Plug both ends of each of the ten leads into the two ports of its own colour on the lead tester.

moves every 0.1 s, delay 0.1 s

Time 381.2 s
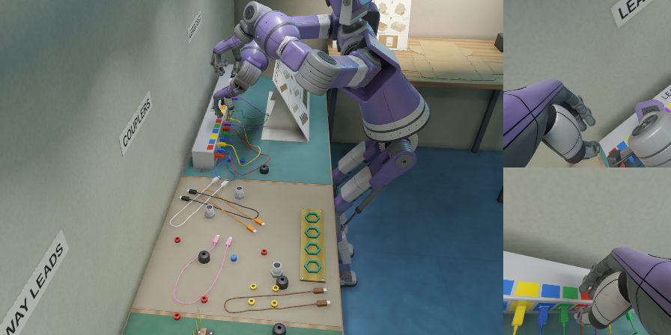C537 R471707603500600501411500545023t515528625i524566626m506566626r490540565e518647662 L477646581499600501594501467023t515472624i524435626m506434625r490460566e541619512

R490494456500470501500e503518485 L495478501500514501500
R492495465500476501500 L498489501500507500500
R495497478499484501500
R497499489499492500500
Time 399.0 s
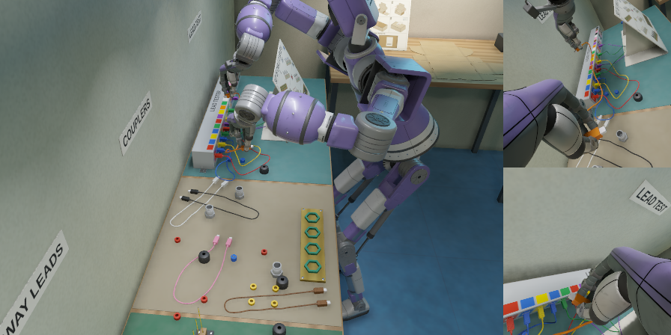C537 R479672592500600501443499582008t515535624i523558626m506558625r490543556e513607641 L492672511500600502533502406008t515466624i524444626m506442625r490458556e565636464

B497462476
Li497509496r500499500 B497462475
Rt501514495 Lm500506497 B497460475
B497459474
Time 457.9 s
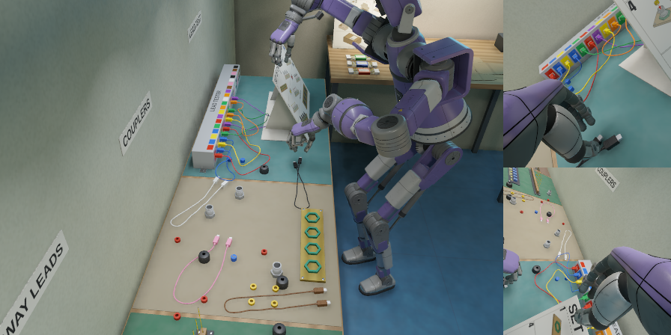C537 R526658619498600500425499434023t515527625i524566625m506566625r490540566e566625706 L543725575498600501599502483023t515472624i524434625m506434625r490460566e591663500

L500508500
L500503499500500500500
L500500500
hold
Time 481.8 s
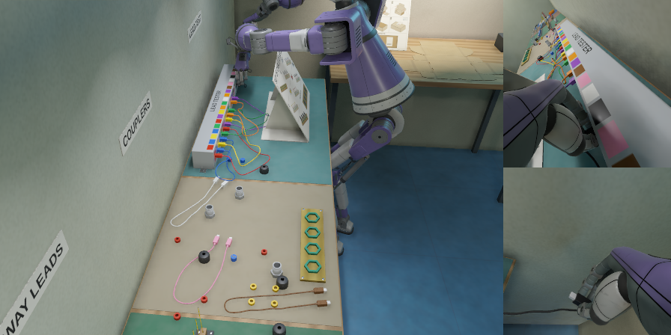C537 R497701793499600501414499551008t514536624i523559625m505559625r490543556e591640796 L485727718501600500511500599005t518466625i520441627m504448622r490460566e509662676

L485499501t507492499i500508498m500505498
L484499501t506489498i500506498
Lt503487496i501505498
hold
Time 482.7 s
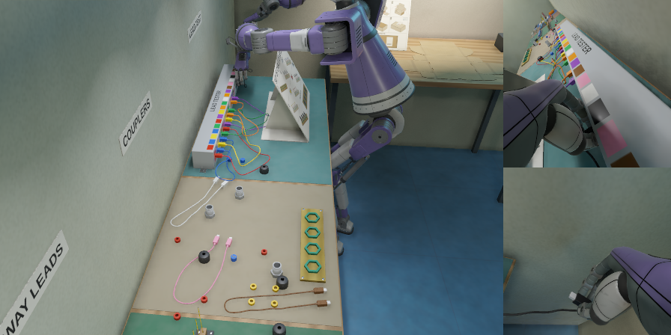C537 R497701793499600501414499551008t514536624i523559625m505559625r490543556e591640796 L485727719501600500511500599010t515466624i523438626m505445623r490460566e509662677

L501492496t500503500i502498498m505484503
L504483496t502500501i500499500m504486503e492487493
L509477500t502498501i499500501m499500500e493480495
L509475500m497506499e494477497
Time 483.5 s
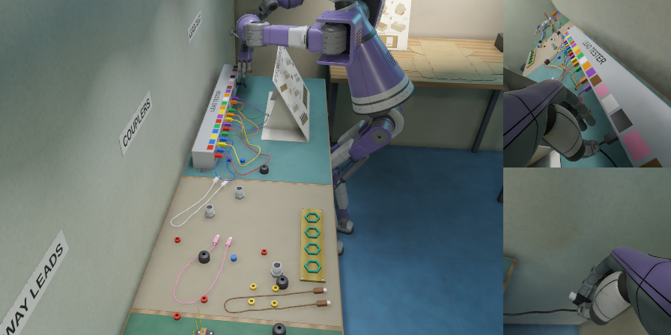C537 R497701793500600501414499551008t514536624i523559625m505559625r490543556e591640796 L489715718499600500511500599020t514471625i524435625m507435625r490460566e505651673

hold
hold
hold
R499502492500505500500 L499497493500505500500e495491492
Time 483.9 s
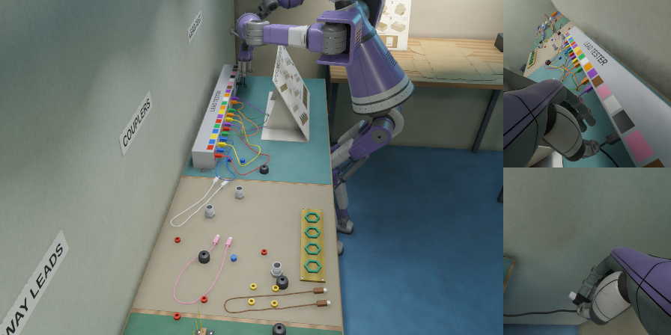C537 R497701793500600501414499551008t514536624i523558625m505559625r490543556e591640796 L489715718499600500511500599020t514471625i524435625m506436625r490460566e505651673

R499504482500512500500 L498493484500512500500e489481482
R497508466500521500500e474499490 L495487470500521500500e484466468
R496511456500528500500e462500483 L494483459499528500500e483458456
R495512449500532500500e452503476 L493480452499532500500e487455448
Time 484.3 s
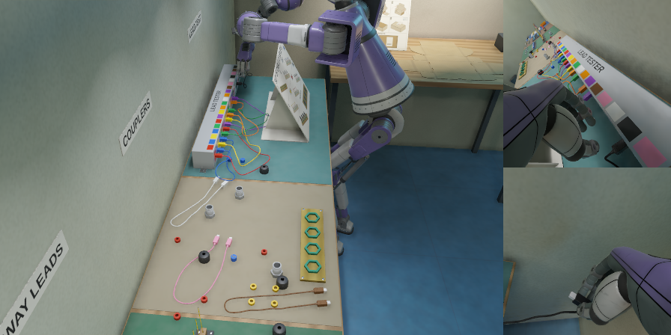C537 R496703784500600501426499568008t514536624i523558625m505559625r490543556e582640792 L488712710499600500531500595020t514471625i524435625m506436625r490460566e499639661

R496514447500534500500e448509469 L494480450498533500500e490463442
R496512448500534500500t501518494i499490497e450511464 L494480452499533500500e494471438
R496514448500534500500e451515458 L494481452499533500500e500477433
R496515449500533500500e454518454 L494480452499533500500e505482427
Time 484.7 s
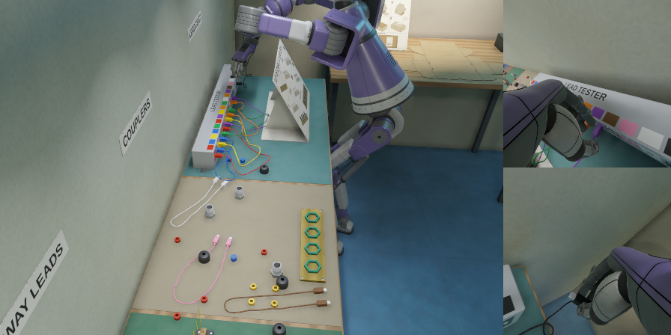C537 R494709762500600501466499594008t514536624i523558625m505559625r490543556e561644778 L485703689498600500571501570020t514471625i524435625m506436625r490460566e496626635

R496519454500530500500e462521455 L496482454498531500500e511492426
R498525469500521500500e476521466 L497485464499525500500
R499529485500511500500 L498490477499517500500
R499531496 L499495489499508500500
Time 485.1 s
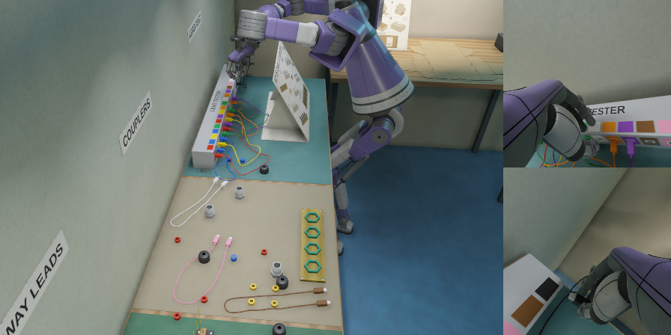C537 R493717746500600501501499600008t514535624i524558625m505558625r490543556e550653764 L483696672498600500593502537020t514471625i524435625m506436625r490460566e501624610

R498528500500501500500
R497517501 L500500500500500500500
R497507500
L500500500
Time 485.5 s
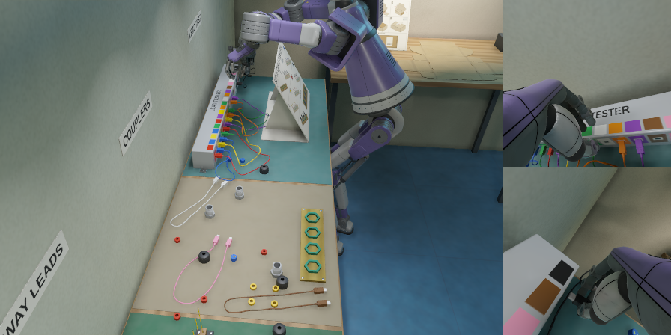C537 R492727746501600501503499600008t514535624i524558625m505558625r490543556e549657762 L483696671498600499594503533020t514471625i524435625m506436625r490460566e502624609

hold
hold
R498499501
R497499501500501500500
R495499501499503500500
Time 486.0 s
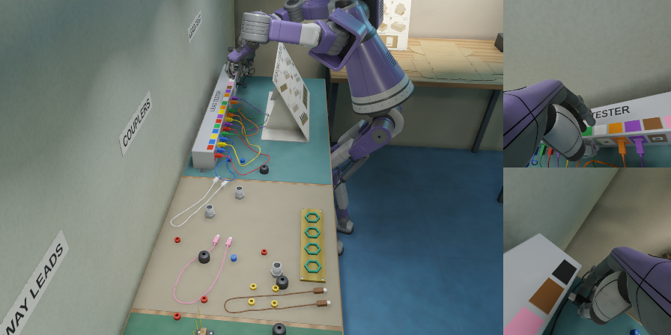C537 R491727746501600501503499600008t514535624i524558625m505558625r490543556e549657761 L483696671498600499594503533020t514471625i524435625m506436625r490460566e502624609

R495499501499503501500
R494500501499502501500
R494500501500501501500
R495501500500500505500
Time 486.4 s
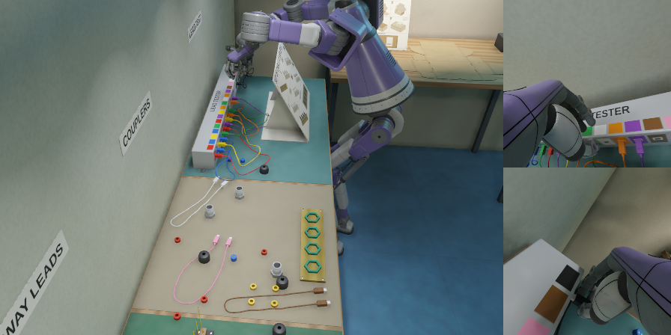C537 R489726747500600500507500600008t514535624i524558625m505558625r490543556e548658760 L483696671498600499594503533020t514471625i524435625m506436625r490460566e502624609

R497501500501500509500
R498502500501500509500
R497501500501500507500t504519493
hold
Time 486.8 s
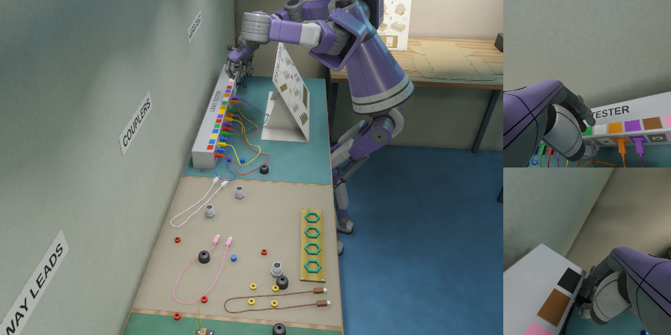C537 R488727747490600501507500600008t512535624i523557625m505559625r490543556e550658762 L483696671498600499594503533020t514471625i524435625m506436625r490460566e502624609

hold
hold
R496500500500500499500t507525490i498489495m500488494
R494499500499500497500t507526489i498488495m500487494
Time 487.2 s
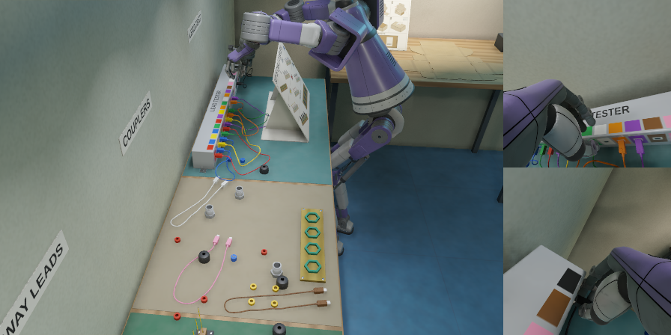C537 R488727747489599502507499600007t512535624i523557625m505559625r490543556e550658762 L483696671498600499594503533020t514471625i524435625m506436625r490460566e502624609

R491499500499500495500t508527489m500487493
R488498500499499493500
R488498500499499494500
R489498499499500497500t508527488m500487494
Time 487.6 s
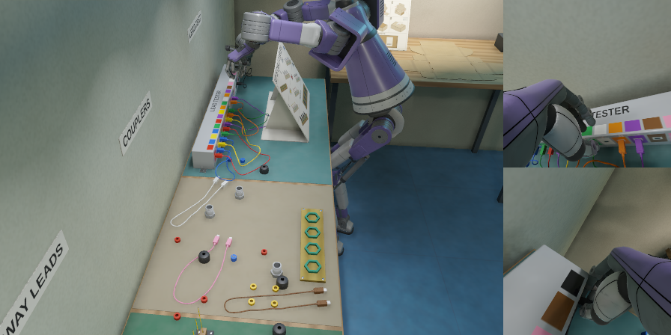C537 R487727747498600500507500600007t510536624i523556625m506559625r490543556e548658758 L483696671497600499594503533020t514471625i524435625m506436625r490460566e502624609

hold
R490499499500499500500
R490499499500498500500e496495495
hold
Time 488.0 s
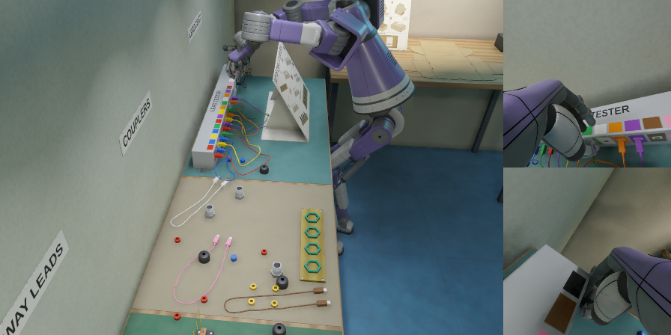C537 R487727747500600500509500600006t509537623i522556625m507560625r490543556e547658757 L483695671497600499594503533020t514471625i524435625m506436625r490460566e502624609

hold
R492499499t507520493i499491497m499490496
R493499499t502507498i500497499m500496499
R496499498t500499500i500501500m500501500
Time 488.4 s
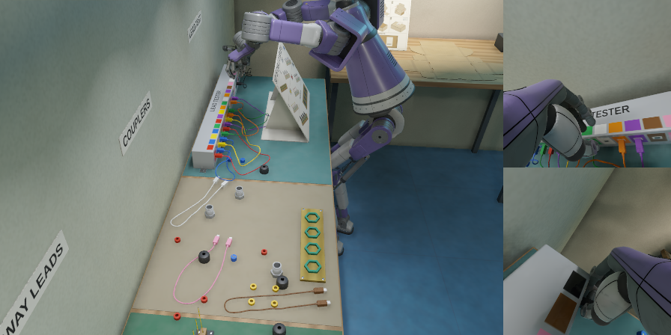C537 R487727747500600500508500600007t509536624i522557625m507560625r490543556e547657757 L483695671497600499594503533020t514471625i524435625m506436625r490460566e502624609

R500499498t500499500
R504500498500500500500t500498500i500501500m500502500
R507502498500502499500t500498500i500502500m500502500
R508502498500502499500t501495500i500504500m500504500r500499502
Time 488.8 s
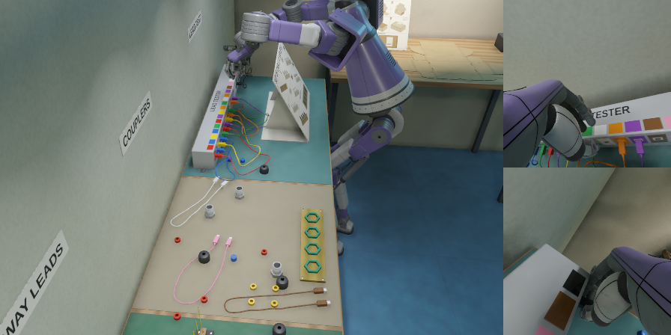C537 R488727746499600500509500600012t509534624i522559625m507562626r490543556e548658759 L482696671498600499594502533020t514471625i524435625m506436625r490460566e502624609

R506502499t504495500i501505499m500503499r500499505
R503501500t505497501i502505500m500501500r500499505
Ri501502500r500499505
Rt503500500r500499505
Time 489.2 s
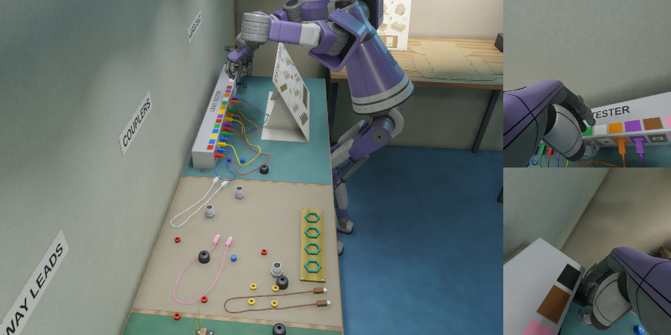C537 R490727746500600500510500599021t513529624i523565625m507565625r490542560e548658759 L483696671498600499594503533020t514471625i524435625m506436625r490460566e502624609

Rr500499505
R501500500500501500500t501500500i500499500
R501500499
R502500499
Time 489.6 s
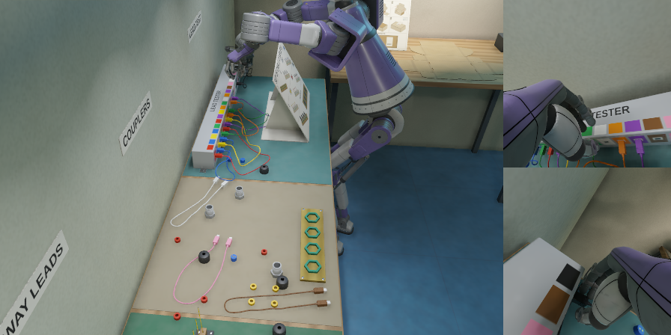C537 R490727746500600500511500599020t515529624i523564625m507564626r490540566e548658759 L483696671498600499594503533020t514471625i524435625m506436625r490460566e502624609

hold
R501500500
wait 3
Rt504507500i498495500m498494500
Rt504508500m498490497
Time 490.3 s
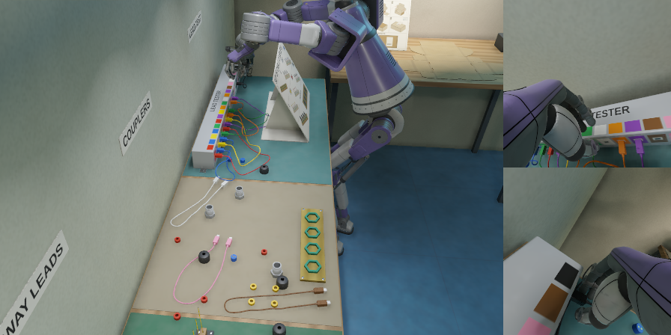C537 R491727746500600500511500599019t515530624i523564625m507564626r490540566e548658760 L483696671498600499594503533020t514471625i524435625m506436625r490460566e502624609

Ri498495500m498490496
Ri499495500m499490495
Rt502505500i499495500m500492497
Rt503508499i500495500
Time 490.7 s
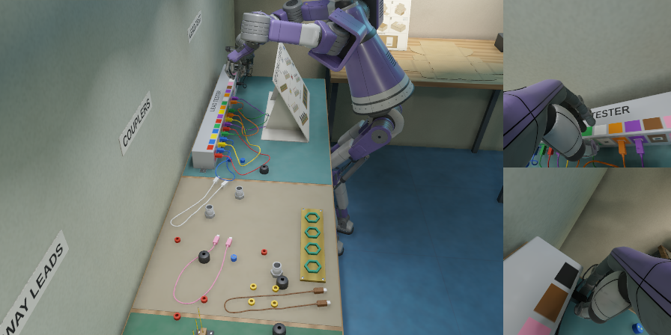C537 R491727746500600500511500599007t518534625i521559626m504554622r490540566e548658760 L483696671498600499594503533020t514471625i524435625m506436625r490460566e502624609

Rt503512497i500495499m500496498
Rt503515496i500493499
Rt503513496i499491498
Rt502513496i499489496
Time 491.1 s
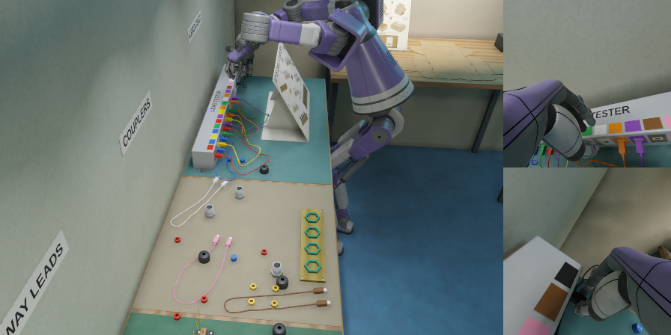C537 R491727746500600500511500599005t519535626i521559627m504552622r490540566e548658760 L483696671498600499594503533020t514471625i524435625m506436625r490460566e502624609

hold
hold
R498500500t500505498
R497500500t501507497
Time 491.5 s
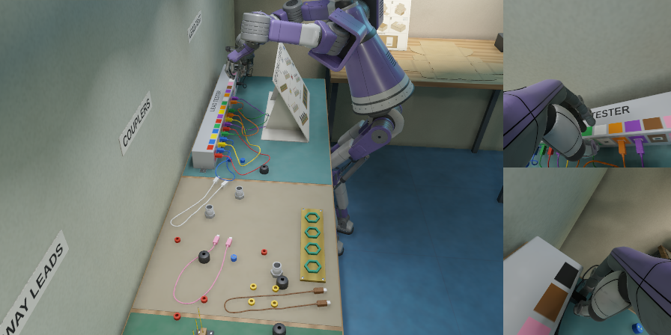C537 R491727746500600500511500599005t518535626i521558626m504551621r490540566e548658759 L483696671498600499594503533020t514471625i524435625m506436625r490460566e502624609

R495500500t501509496
R492499500t502513494
R490499500t504517493
R488499501500500500500t506520493m501497499
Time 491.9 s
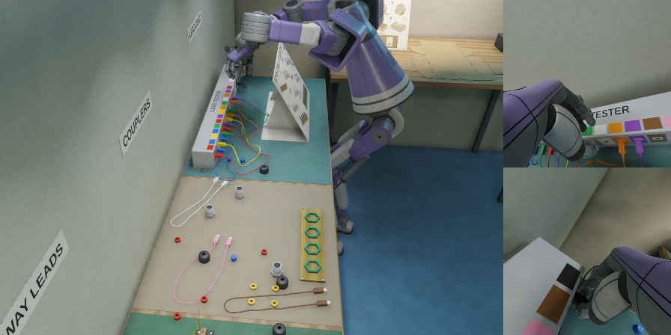C537 R490727746501600500511500599005t516534624i521557626m504550621r490540566e548658758 L483696671498600499594503533020t514471625i524435625m506436625r490460566e502624609

R486499501
R485498501t507519494
R486499501t509518494
Rt511518494m500497499
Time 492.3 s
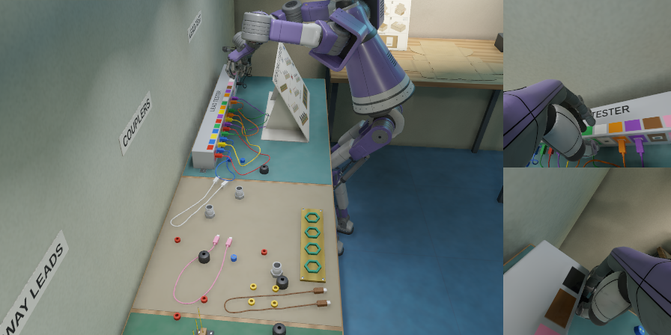C537 R488727746503600500511500599004t517535624i521558626m505551621r490540566e546659756 L483695671497600499594503533020t514471625i524435625m506436625r490460566e502624609

R486500501t512518494
Rt512518493
hold
R487500502
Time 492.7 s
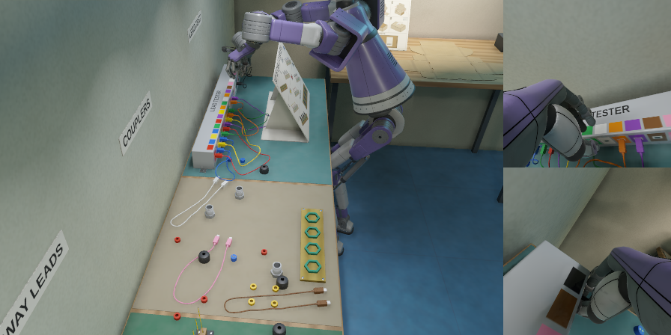C537 R488727746503600500511500599004t523535625i521558626m504552622r490540566e546659755 L483695671497600499594503533020t514471625i524435625m506436625r490460566e502624609

Rt491498500i503501499m502508504
R489500502t488493500i502507499m503516505
R491500501500500503500t487492499i503508498m504518504
R496500502t493494499i502507498m504519504
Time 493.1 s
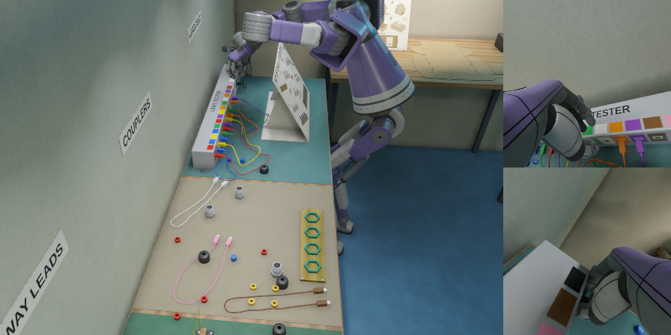C537 R488727745502600500511500599014t513530624i523564625m505556622r490540566e546659756 L483695671497600499594503533020t514471625i524435625m506436625r490460566e502624609

R500499503t501498500i501502500m505518504
R504491504t503501501i500499501m505517505
R509484500m501503501e503487511
R510476498t502501500m498493499
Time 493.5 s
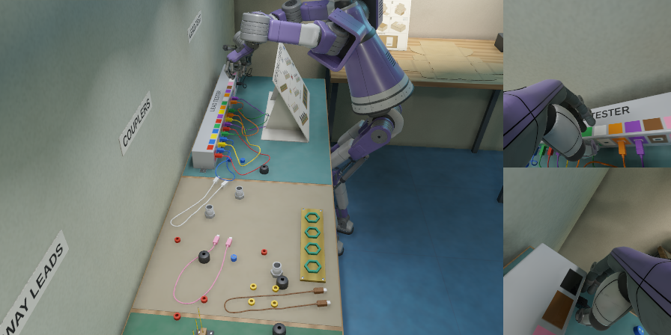C537 R489724746500600500511500599026t514529625i524565625m509574627r490540566e548656759 L482696671498600499594502533020t514471625i524435625m506436625r490460566e502624609

R508474499m497491499
R505479499m498493499
R503487500
R501494500
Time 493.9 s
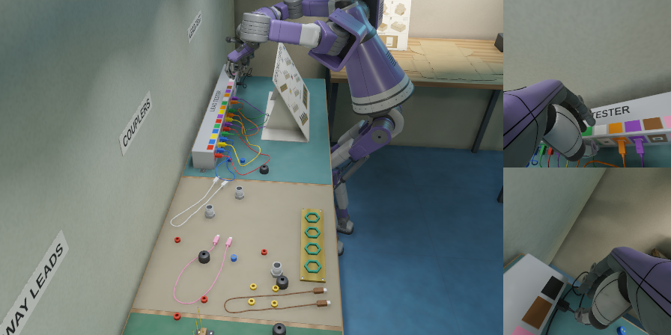C537 R492715746500600500511500599020t515529624i524565625m506565626r490540566e549652762 L483696671498600499594502533020t514471625i524435625m506436625r490460566e502624609

hold
hold
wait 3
R500500499
hold
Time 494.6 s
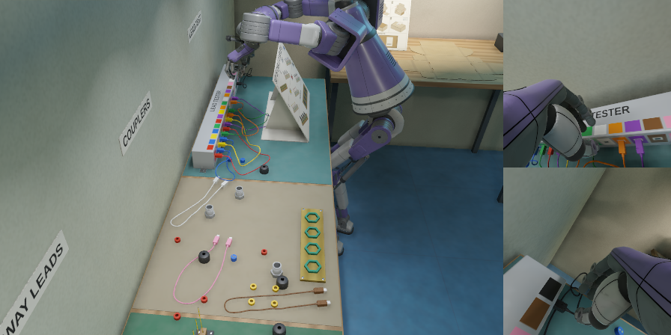C537 R492715746500600500511500599020t515529624i524565625m506564626r490540566e549651762 L483696671498600499594503533020t514471625i524435625m506436625r490460566e502624609

hold
hold
R502492498500495500500t500498500i500501500m500502500 L500502509500505500500t501502500i500499500m500499500
R503482496500488500500 L501504521500511500500
R505465493500479500500t500499500m500501500e508466514 L503507538500520500500
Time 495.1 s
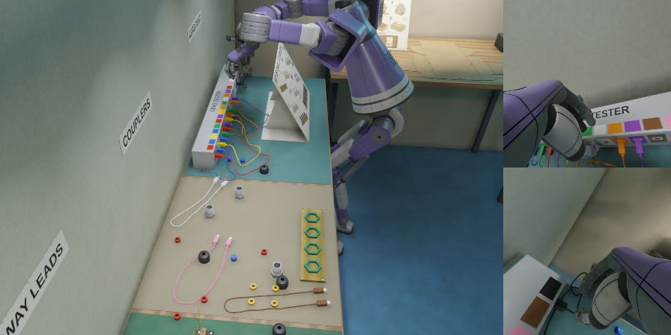C537 R492713745500600500506500600022t515529624i524565625m506565626r490540566e550649764 L482696673498600499596503529021t515471625i524435625m506435625r490460566e501624611

R506455491500472500500e512455517 L504509550500526500500m500499500
R507446489500467500500e517455520 L504511558500531500500
R508448489500467499500e521465521 L505512559500531500500
R508444489500466500500e523468520 L505511560501532500500
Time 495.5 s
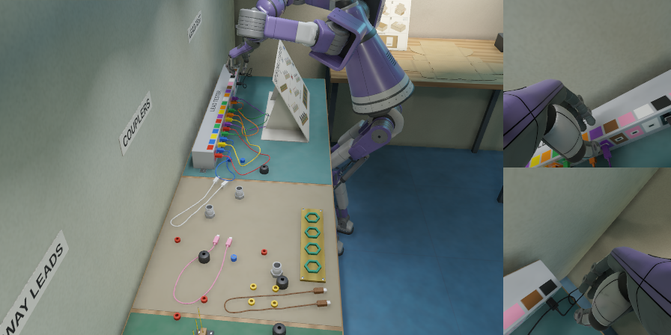C537 R495694741500600500467500594023t515528624i524566625m506566626r490540566e556633772 L484700694498600499600502492023t515472625i524435625m506434625r490460566e497625624

R507445489500466500500e525468518 L504510557501530500500
R508447489500466499500 L503509544501524500500
R507444488500466500500 L501505531501517500500
R508446488500466500500 L501504515501509500500
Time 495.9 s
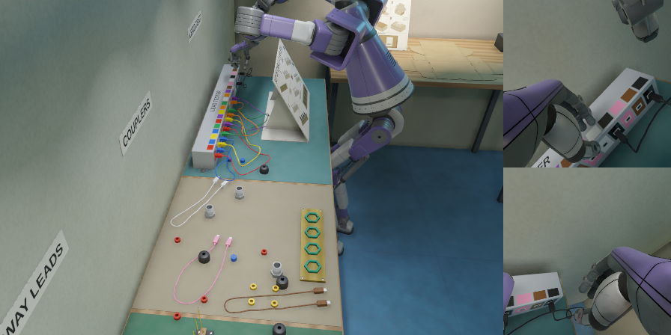C537 R498672737500600501427499568023t515528624i524566625m506566626r490540566e566621778 L486704714498600500590502456023t515472625i524435625m506434625r490460566e496627634

R507445489500465500500
R508446489500466500500
R507450490500469500500 L500500500
R505460492500475500500
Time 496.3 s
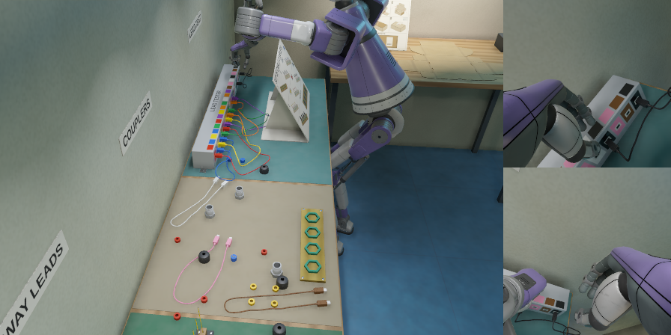C537 R501649732499600501404499526023t515528624i524566625m506566626r490540566e574616782 L486705717498600501587503451023t515472625i524435625m506434625r490460566e496628635

R503474495500483500500
R502487498500491500500
hold
hold
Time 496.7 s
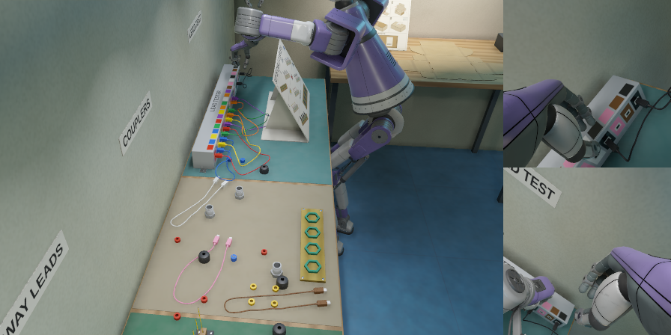C537 R503640730499600501400499505023t515528624i524566625m506566626r490540566e575615783 L486705717498600501587503452023t515472625i524435625m506434625r490460566e496628635

hold
B500501500
B499502501
B499505502
B499507503
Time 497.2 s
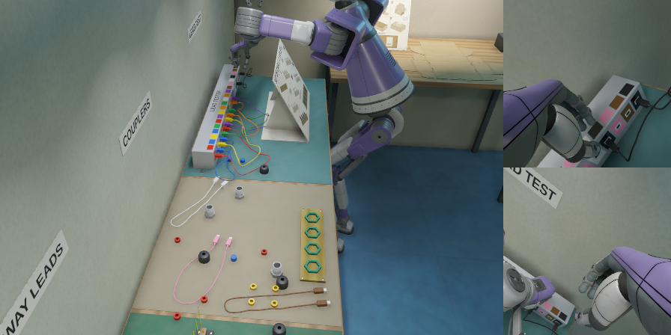C537 R502640729499600501400499505023t515528624i524566625m506566626r490540566e575615782 L486705716498600501588503452023t515472625i524435625m506434625r490460566e496628634

B498510503
R499500499 B498512504
B497515505
B497517506
